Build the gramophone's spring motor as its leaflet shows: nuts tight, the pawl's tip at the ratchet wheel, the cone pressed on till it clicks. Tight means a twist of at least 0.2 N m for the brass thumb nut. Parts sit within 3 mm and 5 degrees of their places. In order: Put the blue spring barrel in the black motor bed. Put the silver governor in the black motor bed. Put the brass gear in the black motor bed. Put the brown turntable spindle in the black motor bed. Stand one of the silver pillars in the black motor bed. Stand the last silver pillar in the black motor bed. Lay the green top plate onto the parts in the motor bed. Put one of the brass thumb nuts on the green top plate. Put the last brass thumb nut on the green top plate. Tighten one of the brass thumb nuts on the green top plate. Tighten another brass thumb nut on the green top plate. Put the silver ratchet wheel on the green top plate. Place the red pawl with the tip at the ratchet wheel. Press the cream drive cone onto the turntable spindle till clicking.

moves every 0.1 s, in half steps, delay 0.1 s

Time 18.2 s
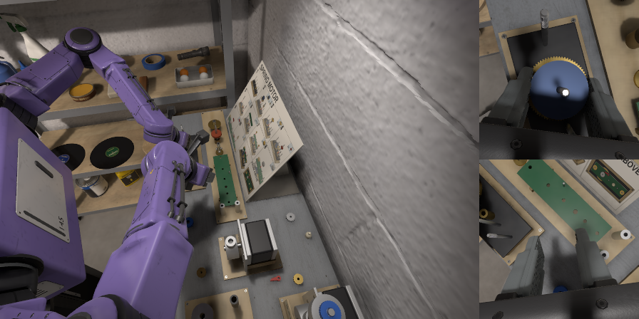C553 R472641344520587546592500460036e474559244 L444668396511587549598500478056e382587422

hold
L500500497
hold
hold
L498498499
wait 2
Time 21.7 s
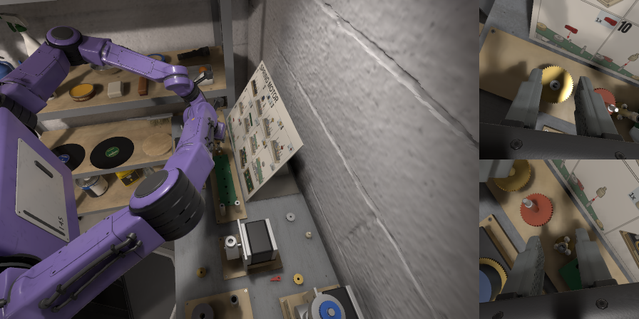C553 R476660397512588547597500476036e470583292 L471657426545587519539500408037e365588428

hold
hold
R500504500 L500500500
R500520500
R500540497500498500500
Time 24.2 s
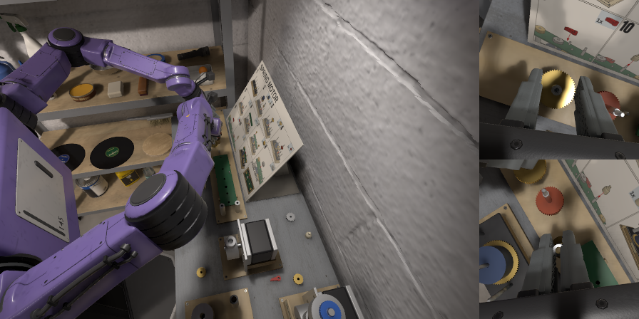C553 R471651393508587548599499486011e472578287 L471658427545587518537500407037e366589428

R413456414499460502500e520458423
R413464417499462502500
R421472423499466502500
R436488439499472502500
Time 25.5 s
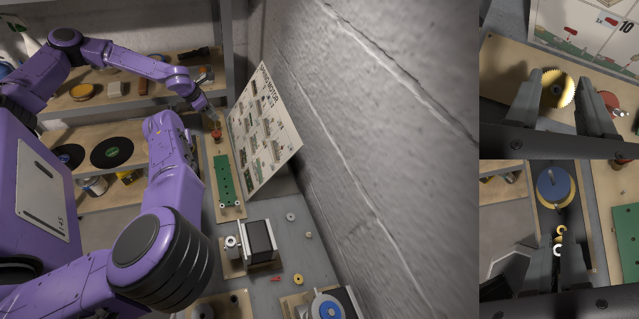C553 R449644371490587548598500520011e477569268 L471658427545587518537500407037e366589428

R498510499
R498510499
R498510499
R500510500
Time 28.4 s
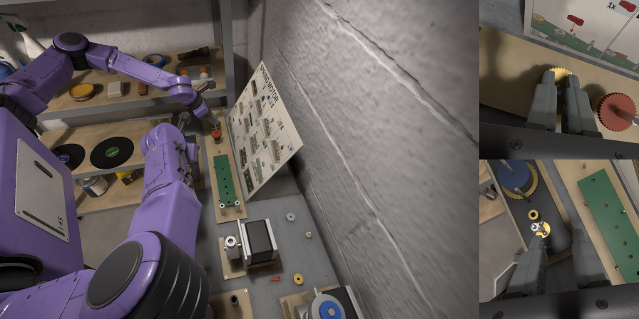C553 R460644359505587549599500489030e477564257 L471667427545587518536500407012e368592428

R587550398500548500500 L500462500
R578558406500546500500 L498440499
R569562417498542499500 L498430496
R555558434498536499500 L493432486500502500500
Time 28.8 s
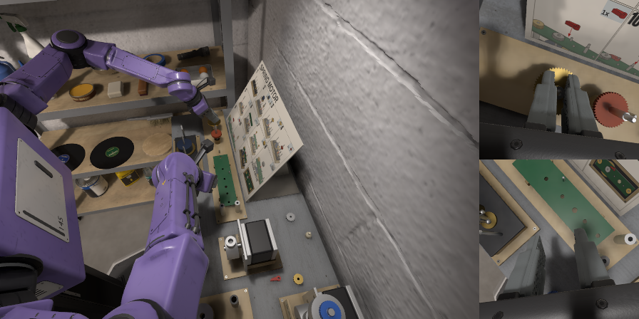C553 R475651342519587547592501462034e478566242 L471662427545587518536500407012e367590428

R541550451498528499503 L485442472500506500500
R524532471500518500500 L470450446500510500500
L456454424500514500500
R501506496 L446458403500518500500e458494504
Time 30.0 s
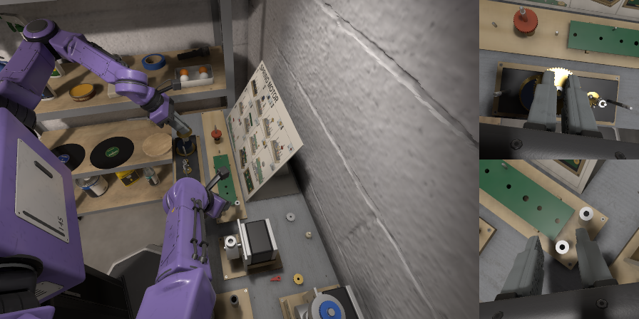C553 R483660332527587542583500445037e479571237 L450641388549587507514500401012e353583428

L492506485
hold
hold
hold
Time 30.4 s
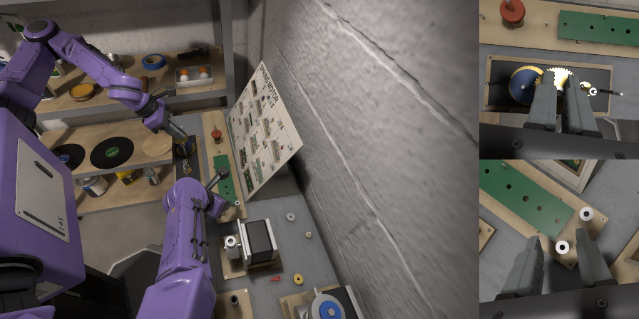C553 R483660333527587542583500445037e479571237 L448642384549587506512500401012e353583428

L498500499499500502500
L498504499
L500508500
L501510498
L501510498
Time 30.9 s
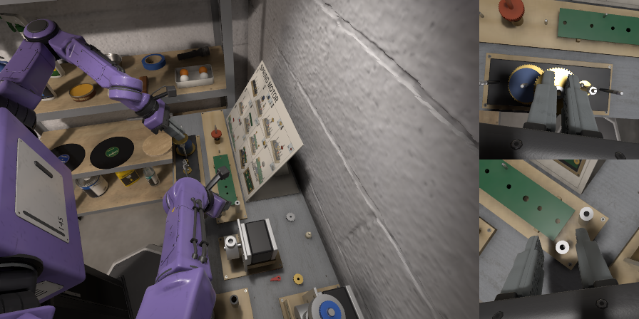C553 R483660333527587542583500445037e479571237 L448643384548587505512500401012e353583428

L500510500
L500508500
hold
L498502499
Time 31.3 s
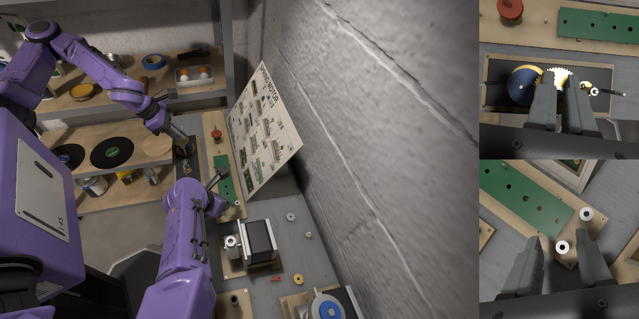C553 R483660333527587542583500445037e479571237 L448645384548588505511500401012e353583428

hold
hold
L498520499
L498542499
L498562499
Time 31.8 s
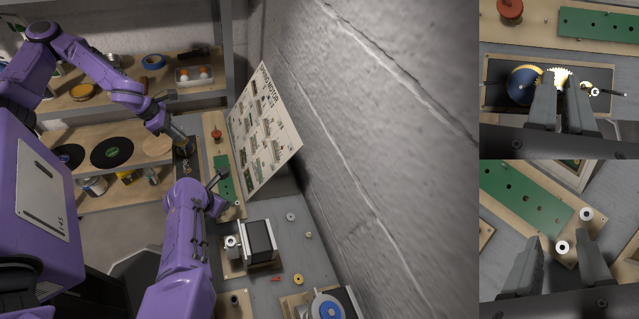C553 R483660333527587542583500445037e479571237 L448646384548587505512500401012e353584428

L500568500
L498562499
L498548499
L498530499
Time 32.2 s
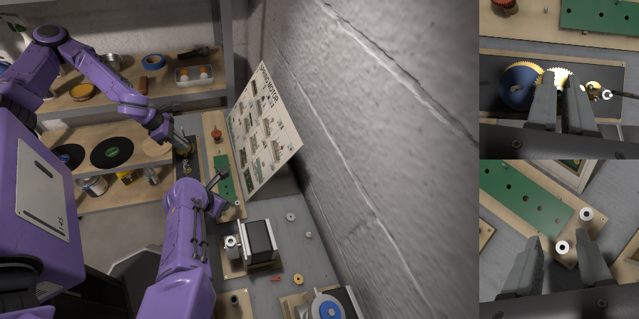C553 R483660333527587542583500445037e479571237 L448657384548588505512500401012e356587429

hold
hold
hold
L498500499500500500511
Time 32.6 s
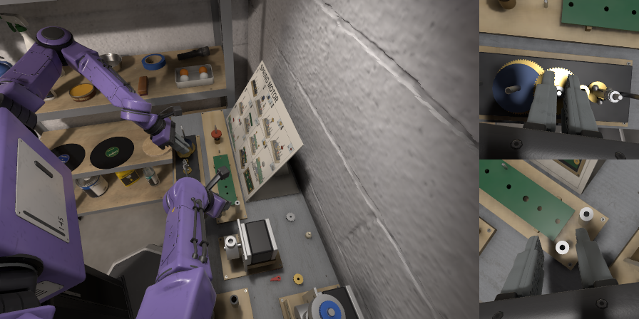C553 R483660333527587542583500445037e479571237 L448660384548587505512500401012e357588429

hold
hold
hold
L502496501
L505482504
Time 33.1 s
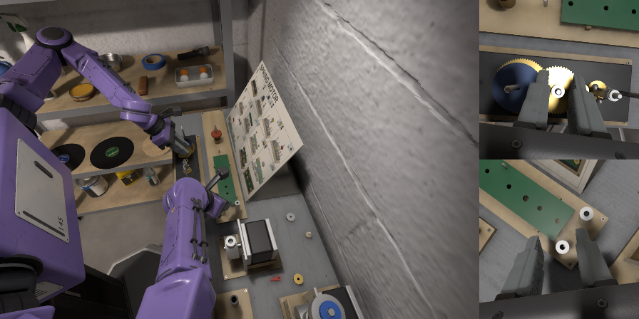C553 R483660332527587542583500445037e479571237 L448660384548587505512500401023e357588429

L511464512500498500500
L528458529500494500500
L550458549500490500505
L573466571500486500500
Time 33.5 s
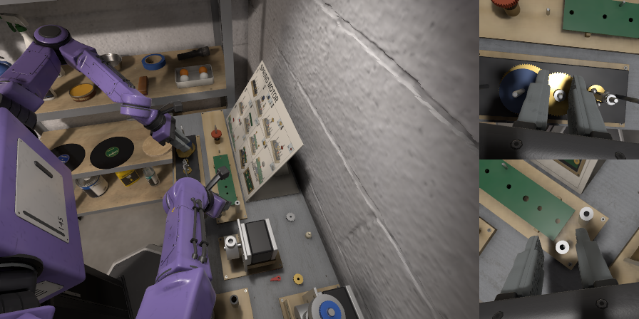C553 R483660332527587542583500445037e479571237 L450656386548587506513500401023e356587429

L587472586500484500505
L588480589500484500500
L580486582500484500500
L566496568501486498500
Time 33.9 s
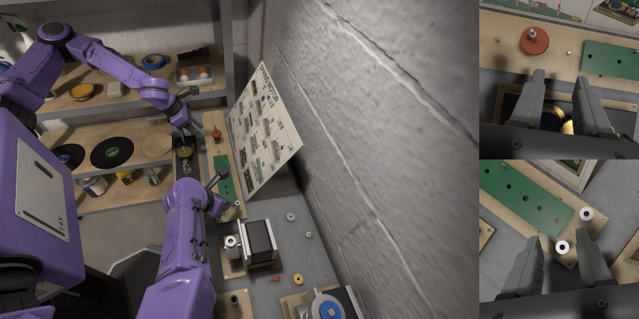C553 R483660333527587542583500445037e479571237 L463651399547588510521499402032e363584428

L550504552501490498500
L531508531
Le511510499
hold
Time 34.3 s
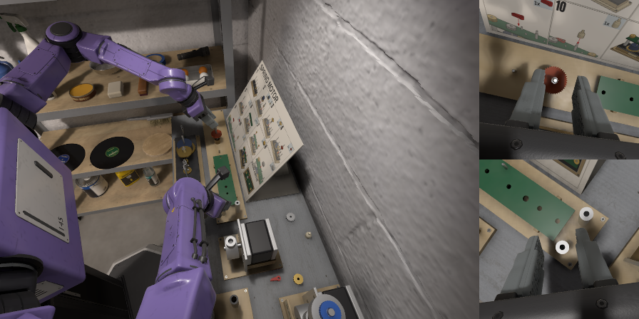C553 R483660333527587542583500445037e479571237 L473651409546588513528500404032e369584426

hold
hold
hold
L502516501500498500500
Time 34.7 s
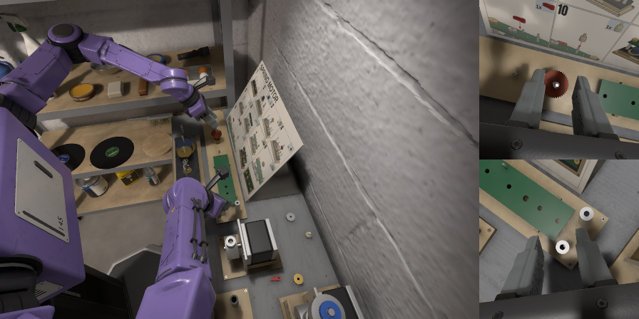C553 R483660332527587542583500445037e479571237 L473651410547587513528500404032e369585426

L500530503
L500542503
L500542500
L500536500
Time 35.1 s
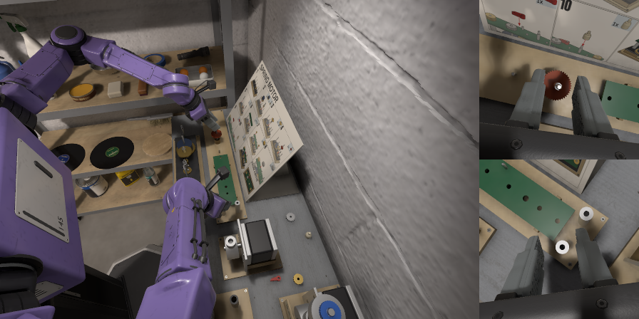C553 R483660332527587542583500445037e479571237 L473656410546588514529500404032e370587427

L500530500
L500518500
hold
hold
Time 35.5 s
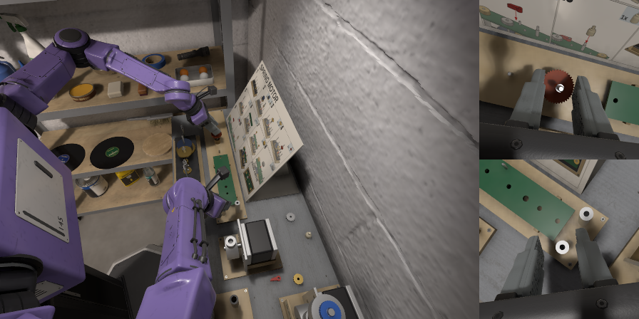C553 R483660332527587542583500445037e479571237 L474661410546588514529500404032e371589427

hold
L500500500500500500475
hold
hold
hold
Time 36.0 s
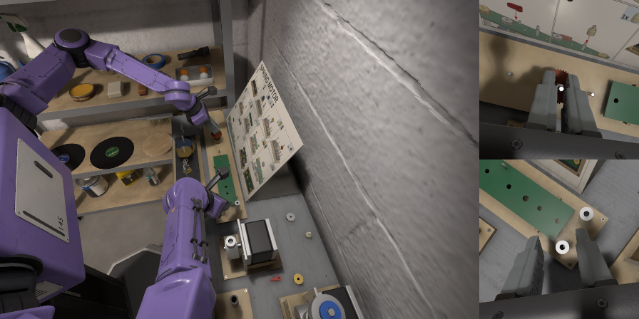C553 R483660332527587542583500445037e479571237 L474661410546588514529500404007e371589427

L500490500
L500474500
L500454500
L498436499
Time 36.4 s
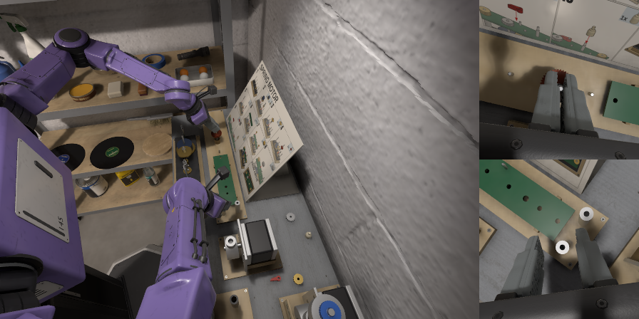C553 R483660333527587542583500445037e479571237 L474660410546588514529500404007e371588427

L497430495500502500500
L490432487500504500500
L481436473502506501500
L466434453500510500500
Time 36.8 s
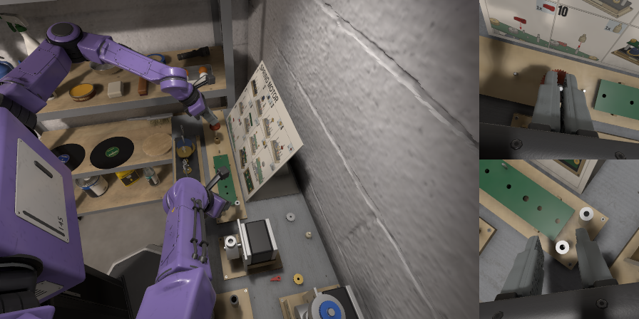C553 R483660333527587542583500445037e479571237 L473649409547587513528500404007e369584426

L453434435500514500500
L442434420500516500500
L435442412500516500500
L430452405500516500500
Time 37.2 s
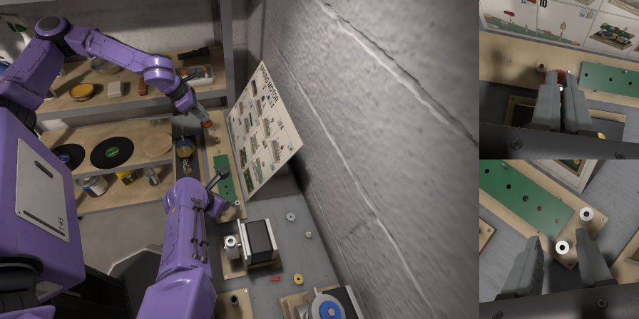C553 R483660333527587542583500445037e479571237 L466638400548587510521500402007e363580427

L429474407499516502500
L434502411500516503500
L445534425500514503500
L458560444500514500500
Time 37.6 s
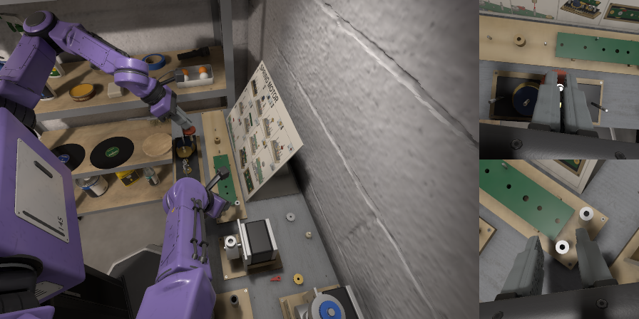C553 R483660332527587542583500445037e479571237 L454632384548587506512500401007e358577427

L473572464500512500500
L485570480499510502500e506534508
L492552491499508502500e502526507
L497530497
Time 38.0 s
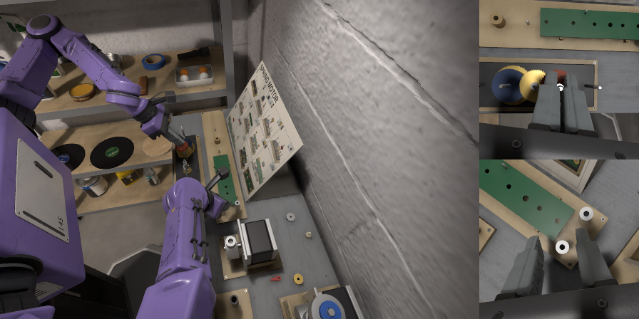C553 R483660332527587542583500445037e479571237 L449643376548588503505501400007e358580427

hold
hold
hold
L500500500
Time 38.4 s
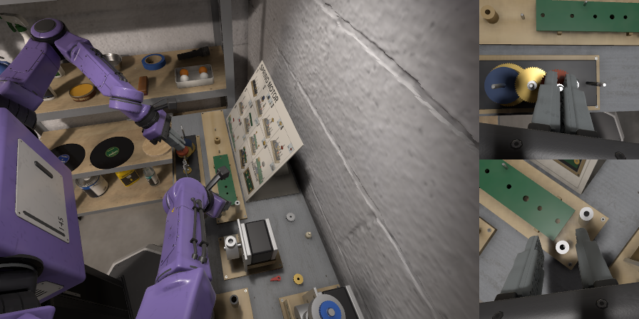C553 R483660332527587542583500445037e479571237 L448646376548588501502500400007e358582428

L500504500
L501508498500500497500
L501510498
L500512500
L500512500
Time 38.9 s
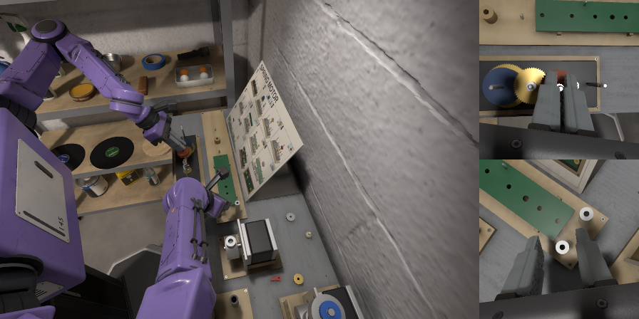C553 R483660332527587542583500445037e479571237 L449648376549587501502500400007e358583428

L500512500
hold
hold
hold
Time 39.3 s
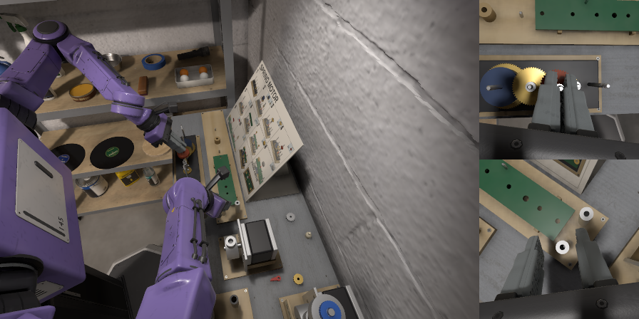C553 R483660333527587542583500445037e479571237 L449650376549587501502500400007e359584428

L500510500
L500520500
L500528500
L498526499
L498518499
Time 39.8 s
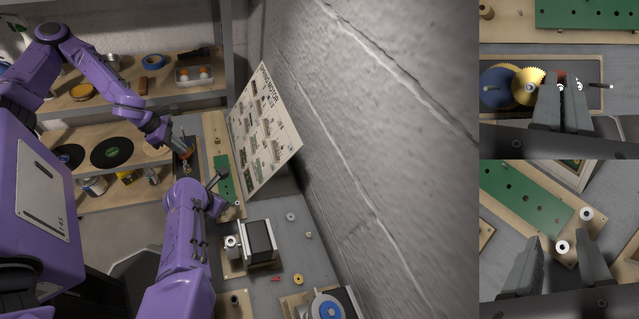C553 R483660332527587542583500445037e479571237 L449652376549587501502500400007e359585428

hold
hold
hold
R500520497 L500500500499500502511
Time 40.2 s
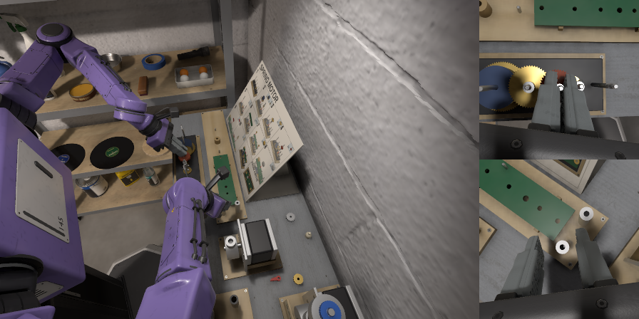C553 R483660332527587542583500445037e479571237 L449655376549587501502500400007e360585428

R500540497 L500498500
R500548497 L500478500
R501542498 L500454503
R501526498 L499424507501498498500
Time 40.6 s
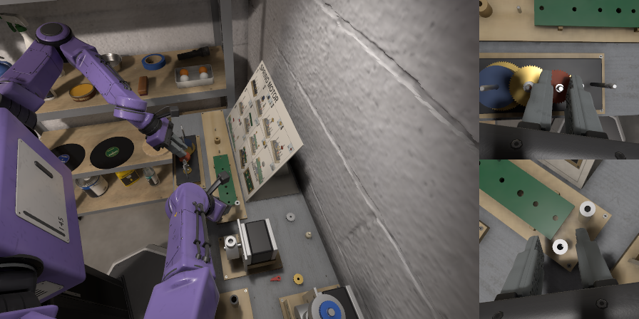C553 R483666332527587542583500445037e480573239 L449653376549587501503499400018e360585428

R498514499500500500475 L498404514
L496392530
L492392548500498500506
L489406572
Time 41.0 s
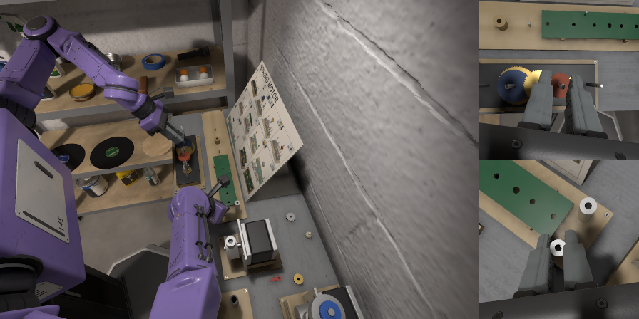C553 R483668332527587542583500445015e481575240 L448637379549587502503500400022e355581428

R500498500 L486424592500498500507
R500482500 L483452611
R500462500 L481474620500498500506
R500440500 L480498624
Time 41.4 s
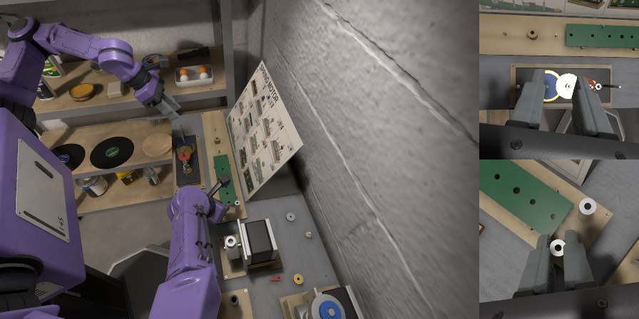C553 R483667332527587542583500445015e481575239 L446625395550587502504500400038e343581427

R497430503 L480514624500498500507
R490434518500496500500 L481528622
R481446536498490499500 L482538618
R466458566498484499500 L483544608502498501500
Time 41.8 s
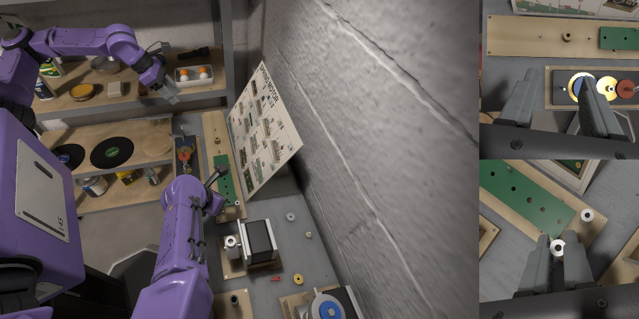C553 R482656333527587542584500446015e478569237 L442627416550587502505499400044e333588427

R454464589500478500500 L484546594
R444468607500476500500 L488542573501496498500
R438470615502474501500 L491538555
R434470620502472501500 L494524532
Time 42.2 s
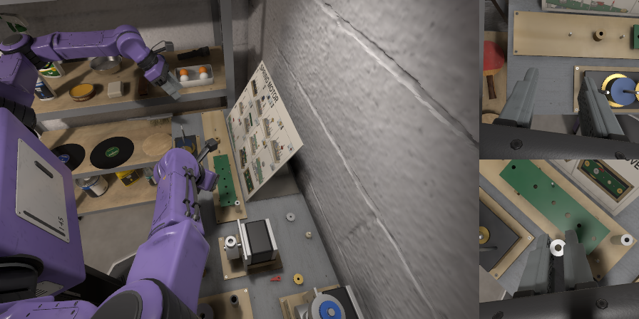C553 R475650349522587544590499456015e478565248 L440634432550587503506500400044e329592426

R434470620502472501500
R434472620503472500500
R434474620503472500500
R433476621503472500500
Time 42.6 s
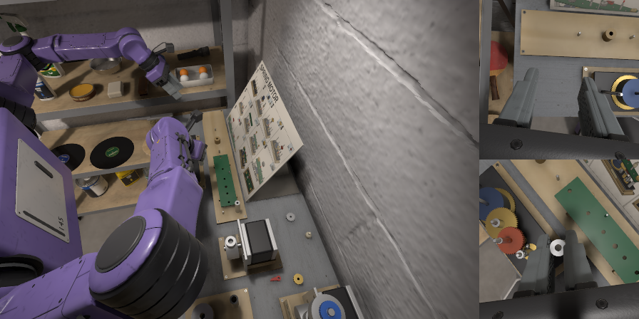C553 R463645369514587547596500472015e476565266 L439637434550587503507500400044e328593426

R433478621502472501500
R434478620502472501500
R435480618503474500500
R441484612503476500500
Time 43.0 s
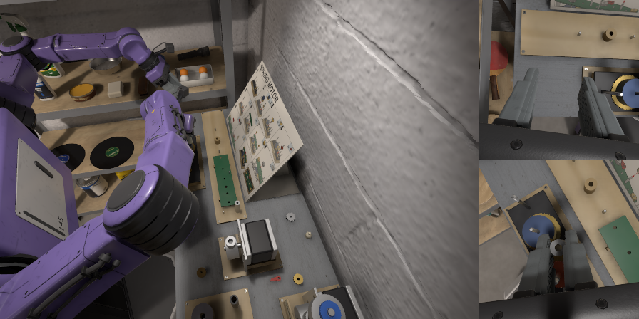C553 R452641390506587549599500488015e471569283 L439637434550587503507500400044e328593426

R446488599503478500500
R457496579503482500500
R470506558501486498500
R485506534
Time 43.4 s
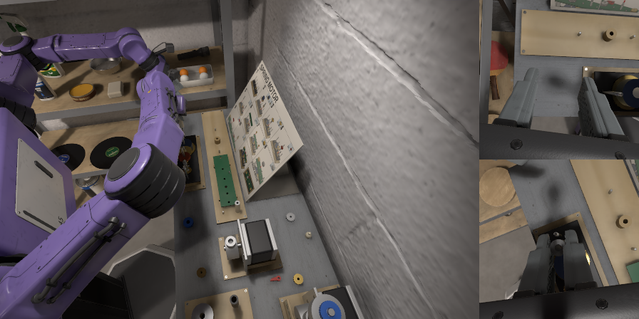C553 R442640406499587550600500500015e463575297 L439637435550587503507500400044e328593426

hold
hold
hold
hold
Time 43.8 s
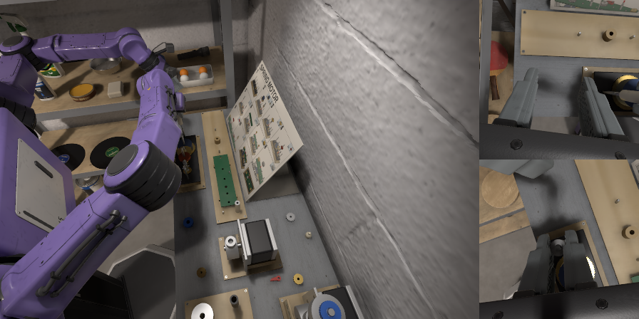C553 R441641409499587550600500503015e460577301 L439637434550587503507500400044e328593426

hold
R500504500
R500506500
R500510500
R500512500
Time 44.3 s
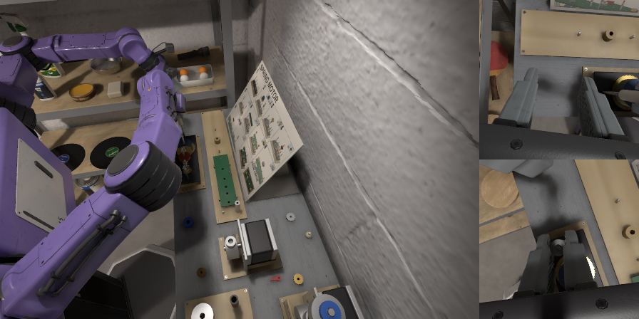C553 R441641409499587550600500503015e460578301 L439637434550586503507500400044e328593426

R500512500502500501500e499500502
R500512500
R501508498
hold
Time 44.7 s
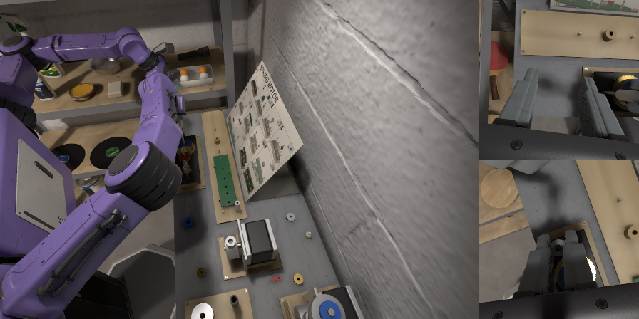C553 R441643409498586550600500503015e460578301 L439637434550587503507500400044e328593426

R501502498
hold
hold
R500516500
R500534500
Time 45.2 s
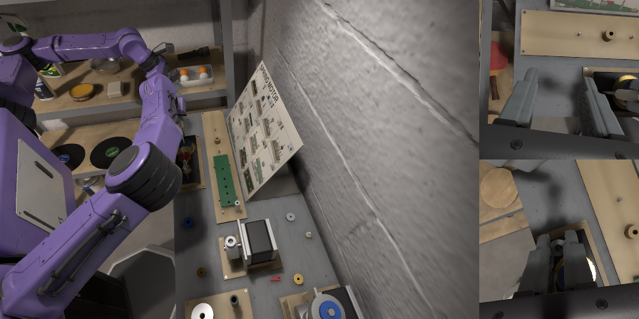C553 R441644409498586550600500503015e460578301 L439637434550586503507500400044e328593426

R500552500
R500562500
R498564499
R498560499
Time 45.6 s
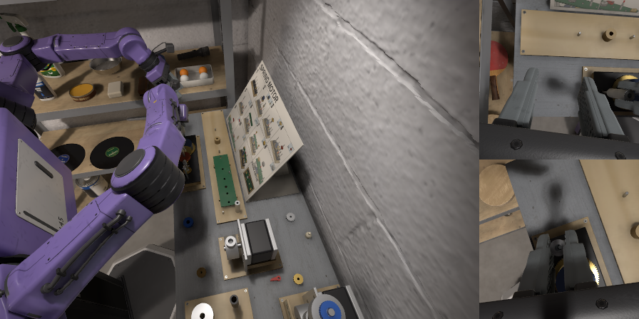C553 R441653409498586550600500503015e460582302 L439637434550587503507500400044e328593426

R498550499
R501540498
R500524500
hold
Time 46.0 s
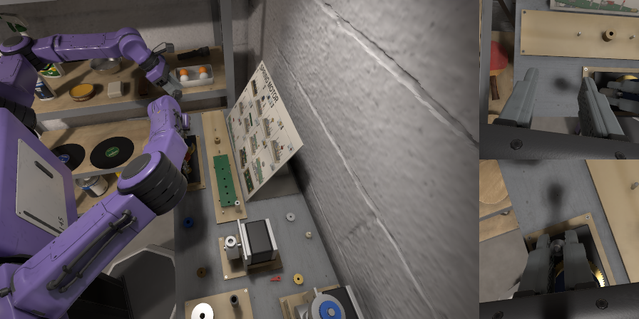C553 R441661409498586550600500503015e460587304 L439637434550587503507500400044e328593426

hold
hold
R500502497499500502511
hold
R500502500
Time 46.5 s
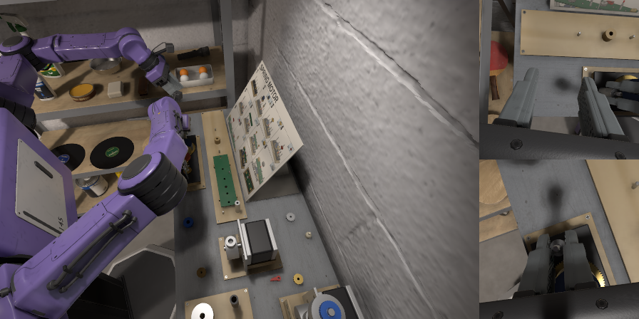C553 R441662409498586550600500503025e460588304 L439637434550586503507500400044e328593426

hold
R500486500
R501462498498504499500
R508434494498510499500
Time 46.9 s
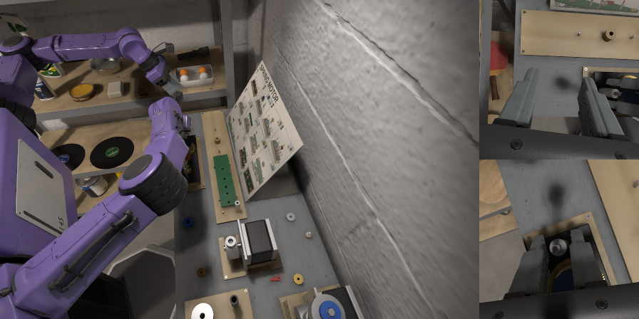C553 R441662409498587550600501503026e460588304 L439637434550587503507500400044e328593426

R513408485498518499500
R525398466500526500500
R541400445500528500500
R556418424499530502500
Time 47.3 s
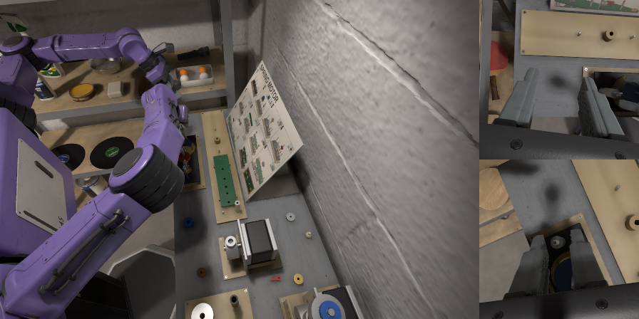C553 R443649407503587550600500494026e461579301 L439637435550586503507500400044e328593426

R568442406497532500500e532430418
R574468395497532500503e533440413
R579490389497532500500
R579506389497532500500
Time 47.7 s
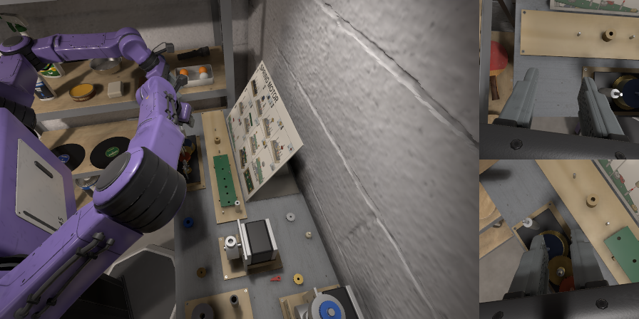C553 R454637392512587548597500476030e466566287 L440637434550586503507500400044e328593426

R581520388497532500500
R579528389497532500503
R577536389496532502500
R575542391496532502500
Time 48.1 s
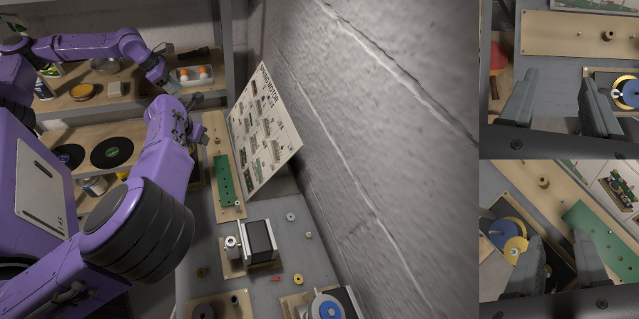C553 R467639374520587545591500458032e472562272 L439637434550586503507500400044e328593426

R575548391497530500500
R574552393497530500504
R573554394497532500500
R569556401499530502500e509512440
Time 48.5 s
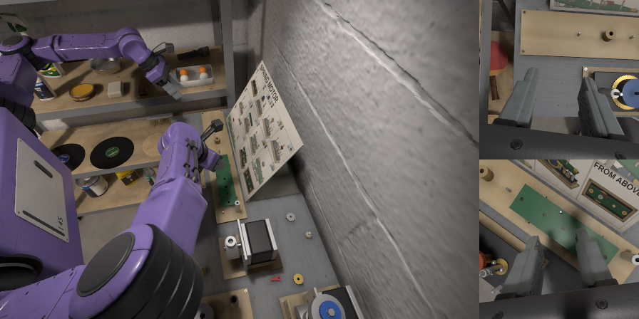C553 R480646355528588539582500442036e476563258 L439637434550586503507500400044e328593426

R563554409499528502500e508514447
R551550423497524500500
R540544440497520500500
R526536459497514500500
